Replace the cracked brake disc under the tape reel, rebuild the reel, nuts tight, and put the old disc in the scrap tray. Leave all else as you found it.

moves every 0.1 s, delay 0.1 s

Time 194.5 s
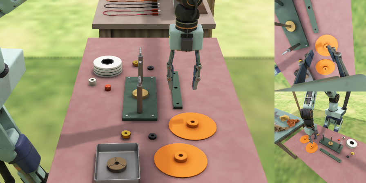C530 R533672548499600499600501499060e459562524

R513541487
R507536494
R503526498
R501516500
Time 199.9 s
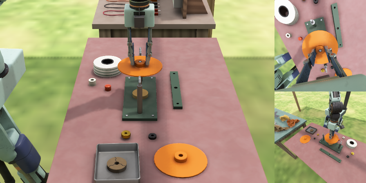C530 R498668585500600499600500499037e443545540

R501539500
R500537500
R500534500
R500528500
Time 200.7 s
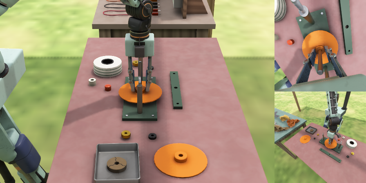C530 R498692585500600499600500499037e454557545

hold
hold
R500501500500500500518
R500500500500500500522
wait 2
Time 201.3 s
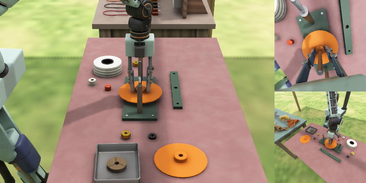C530 R498692585500600499600500499046e454557545

R500499500
R500498500
R500492500
R500483500
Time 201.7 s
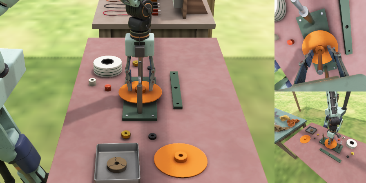C530 R498692585500600499600500499059e454557545

R500468500
R499455500
R499448500
R498450501500500501540
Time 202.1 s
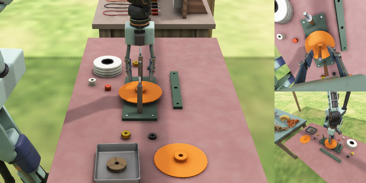C530 R498678585501600499600499499059e448550542

R494458511500500501540
R487469523500500500540
R479484536499500500540
R474495545500500501540
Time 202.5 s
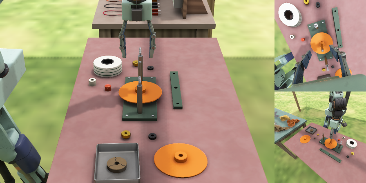C530 R495660590501600500600499499085e439542541

R472503549500500501534
R472507548
R471511548
R472514548
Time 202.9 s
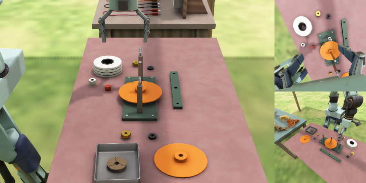C530 R483660609500600499600500499132e437543551

R474521545
R477528541
R481536534
R484542528
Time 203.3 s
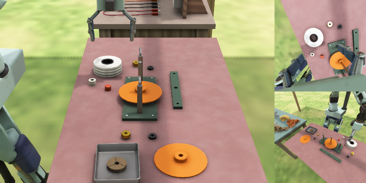C530 R471669629500600498600500499133e438549565

R489543518
R494539510
R498528504
R500517501
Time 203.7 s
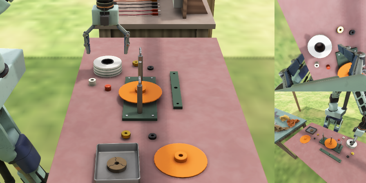C530 R465687637500600498600500499133e441560576

R500508500
R500502500
hold
hold
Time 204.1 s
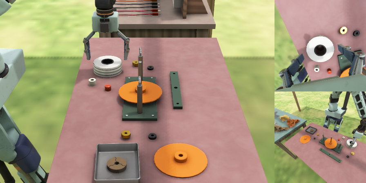C530 R465692638500600499600500499133e442562578

R500503499
R500507499
R500512500
R500515500
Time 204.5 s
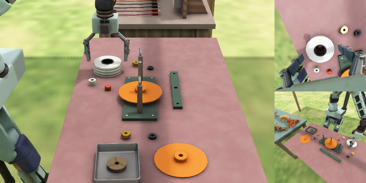C530 R465694637500600499600500499133e443563578

R500512500
R500507500
R500504500
hold
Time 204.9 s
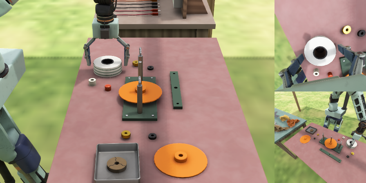C530 R465698637500600499600500499133e444566580

hold
R500499500500500500460
R500500500500500500460
R500500500500500500460
R500500500500500500460
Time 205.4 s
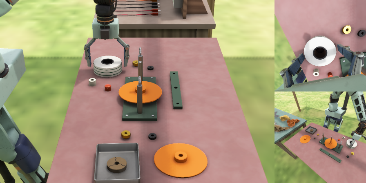C530 R465699637500600499600500499126e444566580

R500500500500500500460
R500500500500500500490
R500500500500500500490
R500500500500500500490
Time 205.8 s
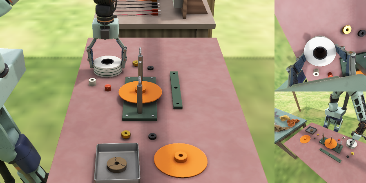C530 R465699637500600499600500499111e444566580

hold
hold
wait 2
R500493500
R500485500
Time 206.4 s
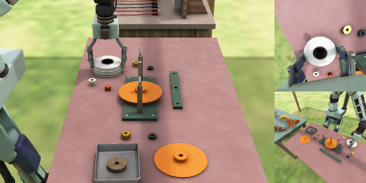C530 R465698637500600499600500499110e444566580

R500472499
R502460496
R505452492
R508453487
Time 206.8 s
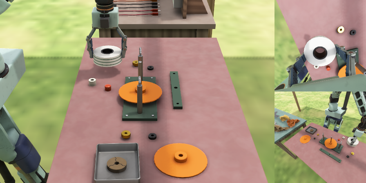C530 R466685636500600499600500499110e441559575

R512455480
R515459474
R519465468
R522470463
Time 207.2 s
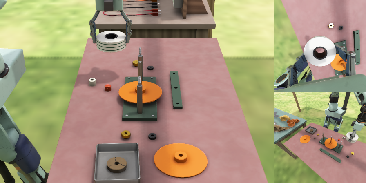C530 R472666627500600499600500499110e438548564

R523478459
R524484459
R525489458
R525492457
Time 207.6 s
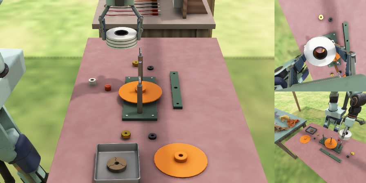C530 R483657609500600500600500499110e436542552

R526496457
R526499458
R522504463
R517509471
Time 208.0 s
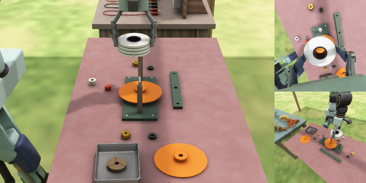C530 R494656591499600499600501499110e437541542

R510511484
R504510494
hold
R500501500
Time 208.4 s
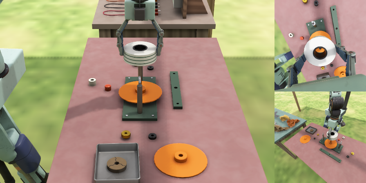C530 R498660585499600499600501499110e440542539

hold
hold
R500501500
R500503499
R500507499
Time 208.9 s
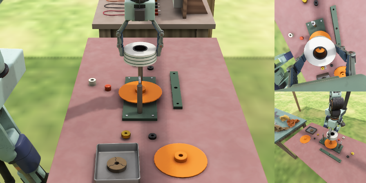C530 R498661585500600499600500499110e440543540

R500513499
R500524500
R500534500
R500539500
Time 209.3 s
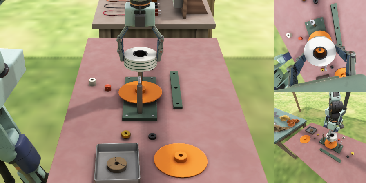C530 R498667585500600499600500499110e443545540

R500538500500500499500
R500531500
R500524500
R500517500
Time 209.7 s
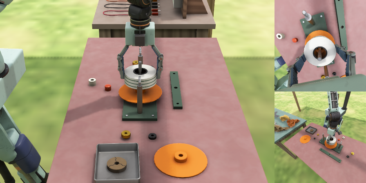C530 R498683585500600499600500499110e450552544

R500513500
R499511500
R500509500
R500504500
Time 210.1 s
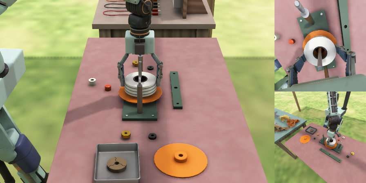C530 R498690585500600499600500499110e453556545

hold
hold
R500500500500500500517
R500500500500500500522
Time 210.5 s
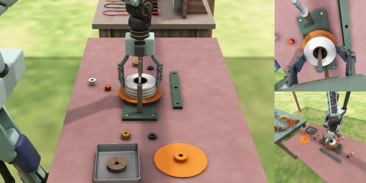C530 R498691585500600499600500499110e453556545

hold
R500499500
hold
R500499500
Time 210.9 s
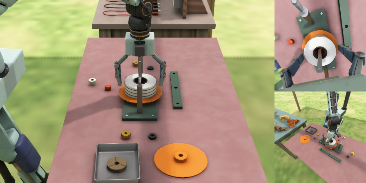C530 R498691585500600499600500499133e453556545

R500493500
R500484500
R500469500e488485489
R499457500
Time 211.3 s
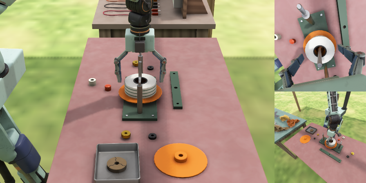C530 R498686585500600499600500499133e452554545

R500451497
R501453493500500501460
R507464479500500501460
R512475463500500500460
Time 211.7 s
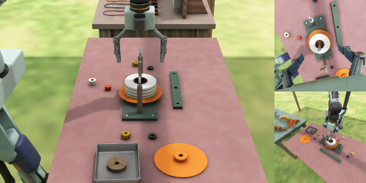C530 R498666583500600499600500499131e443545539

R516485452500500500460
R516492449500500500460
R517498448500500500460
R517501446500500500473
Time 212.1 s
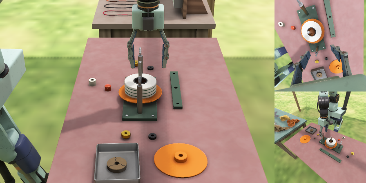C530 R505660562501600500600499499079e440542529

R517503446
R516505447
R516506448499500500500
R516509447
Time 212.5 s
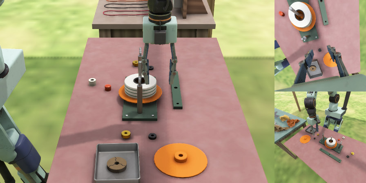C530 R513661539500600500600500499060e441544519

R516512449
R516516449
R516521452
R515526455
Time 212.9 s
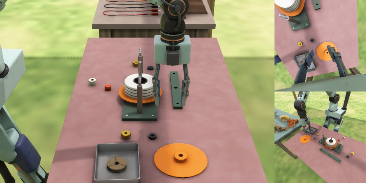C530 R520667517500600500600500499060e445550510

R512534461
R510540467
R507540479
R504537488
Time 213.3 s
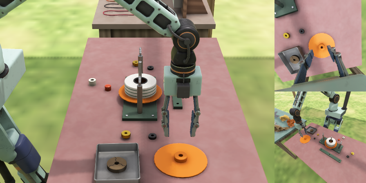C530 R526683501499600500600501499060e452562501

R502528495
R501516500
R500507501
R500502500
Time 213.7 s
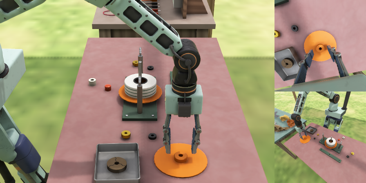C530 R526693499500600500600500499060e457569499

hold
hold
R500505499
R500510499
R500512499
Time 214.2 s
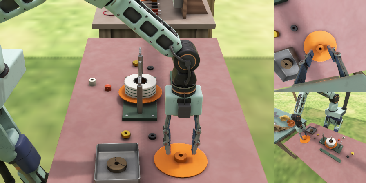C530 R526694499500600499600500499060e457570499

R500510500
R500506500
hold
hold
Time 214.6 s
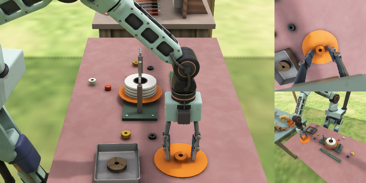C530 R526698499500600499600500499060e458572499

R500500500500500500460
R500500500500500500460
R500500500500500500460
R500500500500500500460
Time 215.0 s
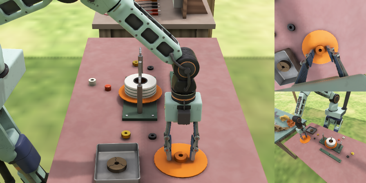C530 R526699499500600499600500499047e458572499

R500500500500500500462
hold
hold
hold
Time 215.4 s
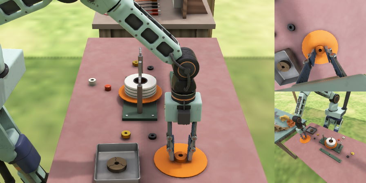C530 R526699499500600499600500499037e458572499

R500493500
R500484501
R499470503
R497459507
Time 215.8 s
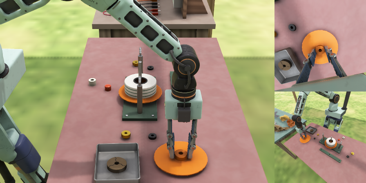C530 R527695499500600499600500499037e457570499

R495454514
R493454523
R491459531
R489464536
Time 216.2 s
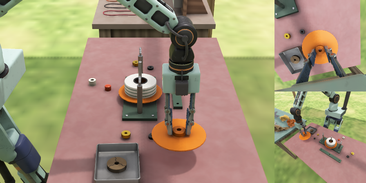C530 R524677505501600499600499499037e450558503

R487471541
R486476545
R485481547
R486484547
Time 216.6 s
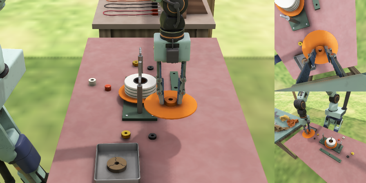C530 R519663522501600499600499499037e444548511

R486487549
R485490549
R484492550
R484493550
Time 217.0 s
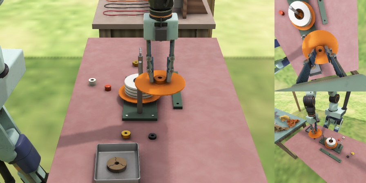C530 R512658543500600499600500499037e439542521

R484496550
R485497550
R484498551
R485500549
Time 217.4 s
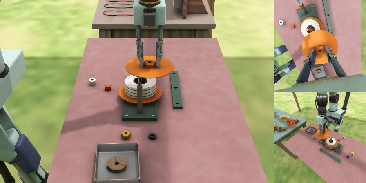C530 R504656565500600499600500499037e438540530

R487505543
R490509533
R494511519
R498509507
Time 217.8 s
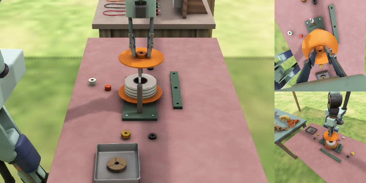C530 R498658583500600498600500499037e439541538

R500506501
R500502500
hold
hold
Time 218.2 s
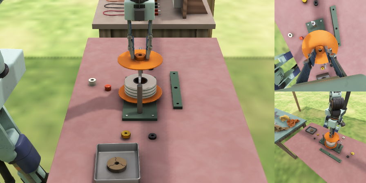C530 R498661585500600499600500499037e440543539

R499501499
R499504499
R500507499
R500511500
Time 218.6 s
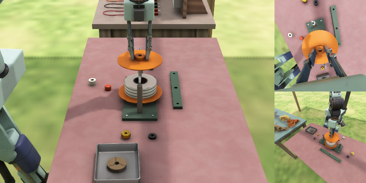C530 R497661585500600499600500499037e440543539

R500521500
R500531500
R501533500
R501529500
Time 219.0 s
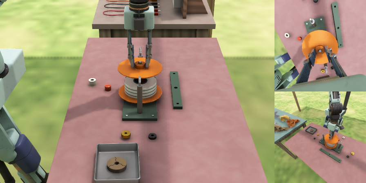C530 R497670585500600499600500499037e444546541

R500520500
R500512500
R500506500
hold
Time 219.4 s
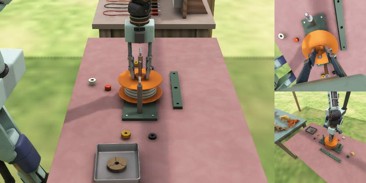C530 R498680585500600499600500499037e448551542

hold
R500500500500500500518
R500499500500500500523
hold
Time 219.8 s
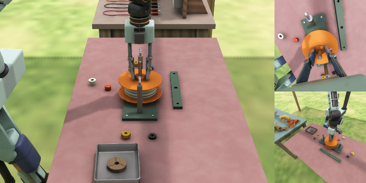C530 R498680585500600499600500499039e448551543

hold
hold
R500499500
R500492500
